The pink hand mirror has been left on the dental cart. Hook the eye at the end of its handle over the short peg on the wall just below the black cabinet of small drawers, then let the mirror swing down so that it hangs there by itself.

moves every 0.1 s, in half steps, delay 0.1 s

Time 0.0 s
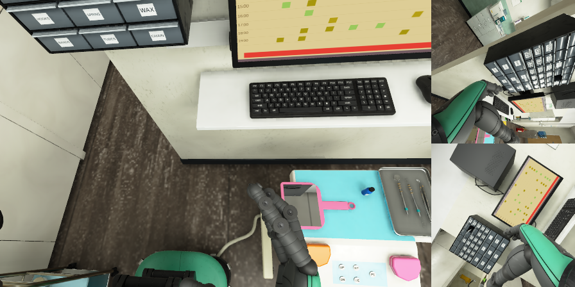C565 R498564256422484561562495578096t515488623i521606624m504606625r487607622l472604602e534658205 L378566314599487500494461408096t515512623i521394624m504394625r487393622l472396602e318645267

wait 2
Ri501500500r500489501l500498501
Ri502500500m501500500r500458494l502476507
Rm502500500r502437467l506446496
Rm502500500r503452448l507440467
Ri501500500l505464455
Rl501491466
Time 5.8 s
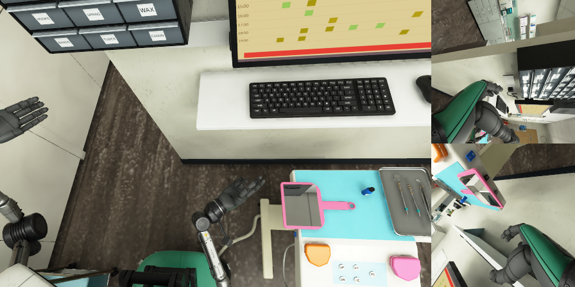C565 R515694299576457548532590529073t515503624i524590626m506591625r490540567l479539560e485725199 L365608329594465497481457412096t515512623i521394624m504394625r487393622l472396602e319688265

R526588446470526543500 L494518508499500494500
R531572450475524537500e486504501 L494514508498500496500
R530556454480522530500e496502502 L495512506498500496500
R528538463488518521500 L496510505
R520526472493514515500 L497506503
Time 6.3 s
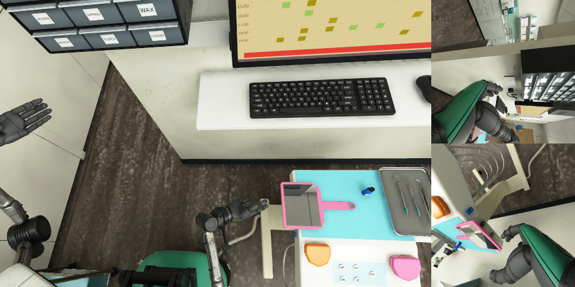C565 R523714286593494536505600503073t515503624i524590626m506591625r490540567l479539560e480726197 L363612331592461497479456413096t515512623i521394624m504394625r487393622l472396602e320691263

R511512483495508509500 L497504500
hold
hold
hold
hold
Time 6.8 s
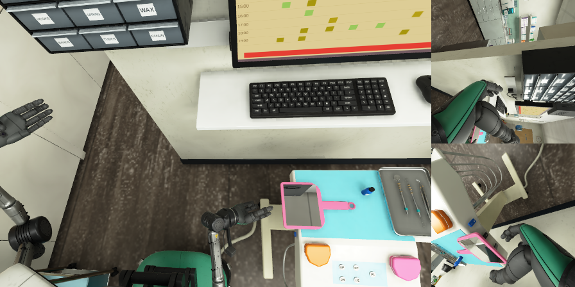C565 R525717283595500531500600500073t515503624i524590626m506591625r490540567l479539560e479726197 L363613332592461497479456413096t515512623i521394624m504394625r487393622l472396602e320691263

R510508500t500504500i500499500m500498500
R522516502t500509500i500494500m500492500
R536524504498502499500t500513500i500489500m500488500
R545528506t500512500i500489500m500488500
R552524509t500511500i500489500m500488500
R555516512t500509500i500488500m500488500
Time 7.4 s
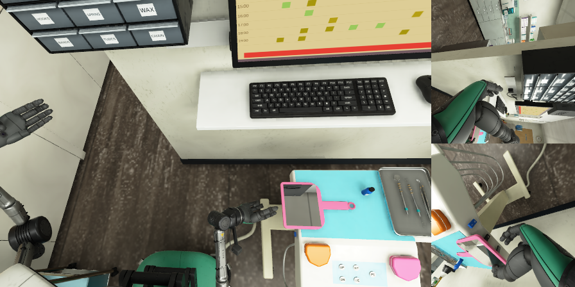C565 R534723285595500530501600500043t515518624i524577626m506576625r490540567l479539560e482725197 L363613332592461497479456413096t515512623i521394624m504394625r487393622l472396602e320691263

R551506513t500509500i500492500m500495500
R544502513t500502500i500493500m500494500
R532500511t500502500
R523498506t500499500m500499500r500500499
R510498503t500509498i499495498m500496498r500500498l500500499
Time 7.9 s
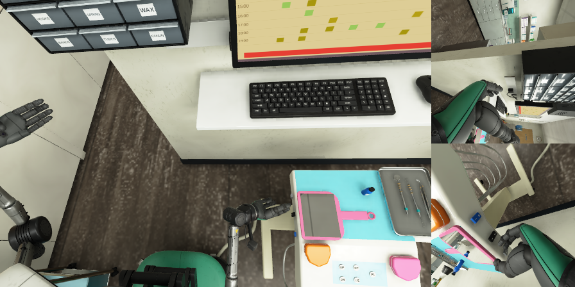C565 R544724288595500530501600500027t515525624i524566626m506566626r490540567l479539560e486724200 L363612332592461497479456413096t515512623i521394624m504394625r487393622l472396602e320691263

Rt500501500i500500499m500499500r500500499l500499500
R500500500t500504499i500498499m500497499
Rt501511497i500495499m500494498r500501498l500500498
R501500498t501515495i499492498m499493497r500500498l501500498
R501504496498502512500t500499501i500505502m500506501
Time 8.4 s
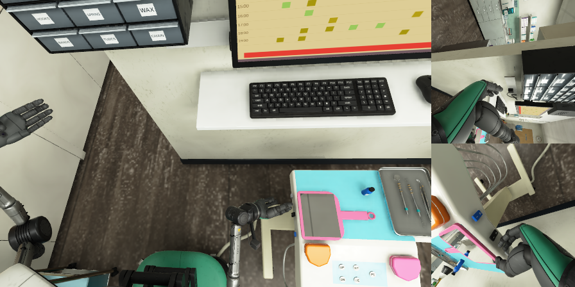C565 R545723288595500531500600500010t516535622i523561624m506561623r490541564l478539558e486724200 L363612332592461497479456413096t515512623i521394624m504394625r487393622l472396602e320691263

R502508494495504522500t499470506i501526505m500530505r500500501l500500501
R506508492495506532500t499452503i501541502m500542503r500500502
R510508490494506536500t500462499i500536497m500533500l500500502e495502540
R513506490493506541500t500477497m500518498e498500547
R515506491493506541500r500500501
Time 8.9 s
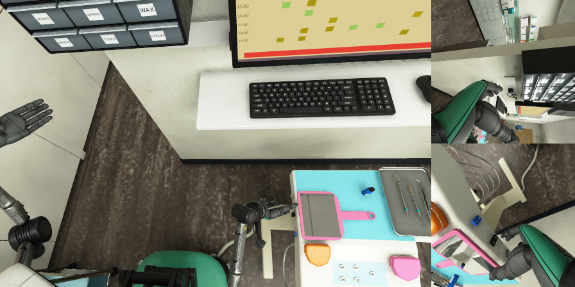C565 R546726286594523526478597495094t515494625i524602625m506602627r490540565l479539559e486725208 L363613332592461497479456413096t515512623i521394624m504394625r487393622l472396602e320691263

R518502491493508541500m500503499
R520502491491508539500
R523498491492508538500
R526496493494506536500e534478541
R531488500501504524500e593458481
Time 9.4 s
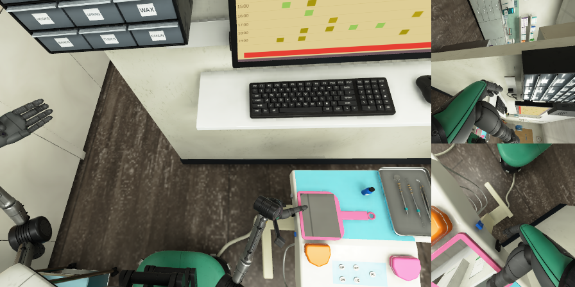C565 R551728283580558517443582491096t515488623i524606624m506607625r490540566l479539560e491721220 L363613332592461497479456413096t515512623i521394624m504394625r487393622l472396602e320691263

R520490501501502514500e651424417
R502500491496502515500e647406406
R493504489493502515500e586430449
R497502495497502513500e535466485
R501500498498500512500
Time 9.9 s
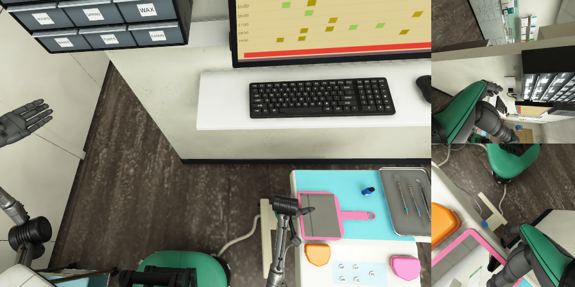C565 R553728282573567513434575491096t515488623i524606624m506607625r490540566l479539560e517705207 L363612331592461497479456412096t515512623i521394624m504394625r487393622l472396602e320691263

R507498498498500512500e512488502
R508494496499502514500e516480503
R512488492497504523500e527466504
R513482490495506532500e535456508
R513482490493506531500e532456508
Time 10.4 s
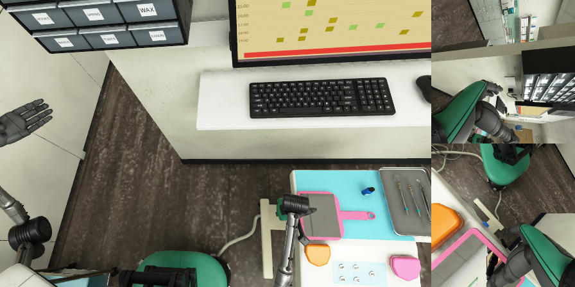C565 R555727281563577510423563490096t515488623i524606624m506607625r490540566l479539560e522699208 L363612331592461497479456413096t515512623i521394624m504394625r487393622l472396602e320691263

R509490492495504525500e525464505
R505506497e515478497
R501518498499500504500e509490492
R500522500e505494491
R497518500e505494491
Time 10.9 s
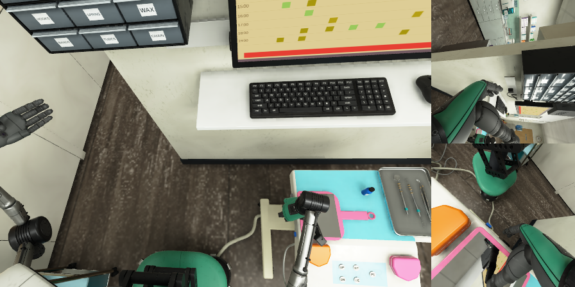C565 R556728279551586506415552491096t515486622i524606624m506607625r490540566l479539560e526693208 L363613332592461497479456413096t515512623i521394624m504394625r487393622l472396602e320691263

R493512502e504492493
R486510507t500504502e507490495
R477506512t500507502e508484496
R467504515t499509503e511480496
R463502516t498512504e511476499
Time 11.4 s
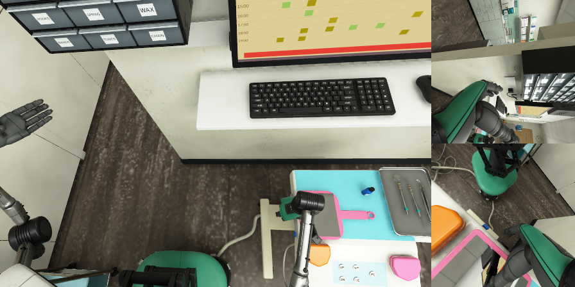C565 R552729281552585506415552491096t516482620i524606624m506607625r490540566l479539560e528689206 L363612332592461497479456413096t515512623i521394624m504394625r487393622l472396602e320691263

R463504516t498512504e513476500 L500500500
R465504515t498513505e512478502
R466506513t499513505e506488505
R473504511t499514505
R480504509
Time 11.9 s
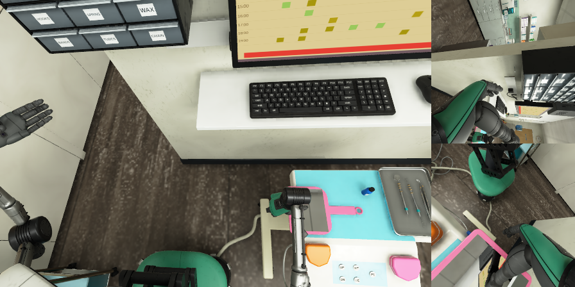C565 R544729285553585506416553491096t515483621i524606624m506607625r490540566l479539560e531685207 L363612331592461497479456413096t515512623i521394624m504394625r487393622l472396602e320691263

R489496504t499515504e502494504
R494488501t499515504e507482501
R498478499e511472499
R500478500e510478500
R500484500t500504501
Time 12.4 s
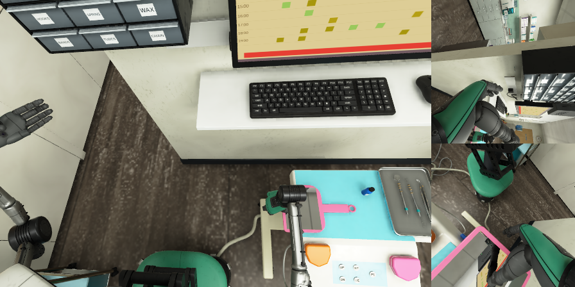C565 R542725285552585506415552491094t514498625i524606624m506607625r490540566l479539560e532680207 L363612332592461497479456413096t515512623i521394624m504394625r487393622l472396602e320691263

Rt501494499
Rt501490498
R500498500t501491498
hold
hold
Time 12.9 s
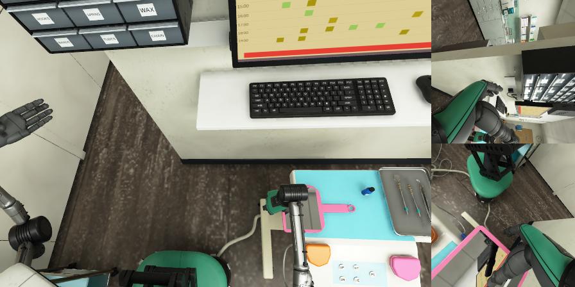C565 R542724285551586506415552491096t515489623i524606624m506607625r490540566l479539560e533680208 L363612332592461497479456413096t515512623i521394624m504394625r487393622l472396602e320691263

R498500499503500484500t500503501i500496501m500496500
R497502497504498470500t500510501i500491501m500490500
R494502495506496461500t500515501i500488501m500488500
R497500495506496461500t500512500i500488500m500488500
R497502495506496461500t500510500i500489500m500488500
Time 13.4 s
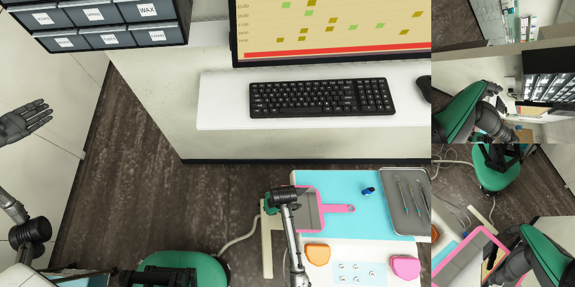C565 R542724285570571510430571491076t515503625i524592626m506594625r490540566l479539560e533679204 L363612332592461497479456413096t515512623i521394624m504394625r487393622l472396602e320691263

R497502495505496460500t500512500i500489500m500488500
R497504495505496460500t500514500i500489500m500488500
R498504496506496461500t500512500i500489500m500488500
R498504496506496461500t500510500i500488500m500488500
R498504496507496459500t500509500i500488500m500488500
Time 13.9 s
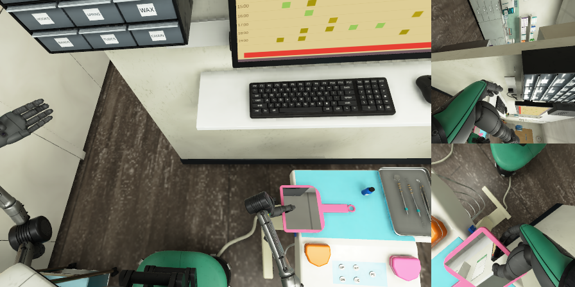C565 R543723284589542516459591494039t515520625i524574626m506574625r490540566l479539560e534675203 L363612332592461497479456413096t515512623i521394624m504394625r487393622l472396602e320691263

R499506494506496461500t500501499i500498499m500498499
R499506494506496461500t501513497i499493498m500493498r500500498l500501498e498506509
R499506494505496460500t500503500i500497500m500497500r499500500l500501500
R499506494505496463500
R501504496504496473500t500505499i500498500m500498500r499500500l501500500
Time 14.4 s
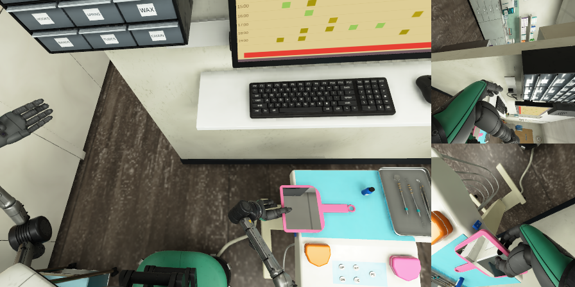C565 R543724283597511521490599497022t516529624i523565625m506565625r490540565l479540559e534677205 L363612332592461497479456413096t515512623i521394624m504394625r487393622l472396602e320691263

R501502496503498484500t501520494i499491498m500491497r500500497l500500498
R501500496501500493500t499499500i500501500m500501500r501500500l500499500
Rt499492502
Rt499487503m500505502r500500502
Rt500494502
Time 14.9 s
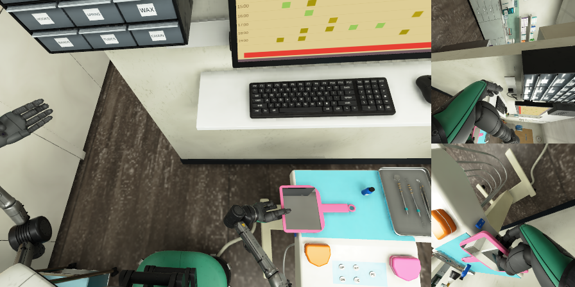C565 R543724282598500522500600499023t515528624i523565625m506566625r490540566l478539559e533678205 L363612332592461497479456413096t515512623i521394624m504394625r487393622l472396602e320691263

Rt500499500
hold
Rt501509500i498494500m498494500
Rt502516499m498491499
Ri499493500m499490498
Rt501512498i499492499m500490497
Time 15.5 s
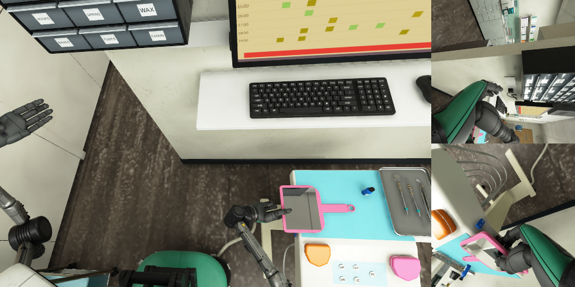C565 R543723282598500522500600499007t516538625i522560625m504558625r490540566l478539559e533678205 L363612332592461497479456413096t515512623i521394624m504394625r487393622l472396602e320691263

Rt501514496i499491498m500489496
Rt502519494i499490497
Rt502523492i499488496m500491496
Rt502525491i499487495
Rt502525489i499487494
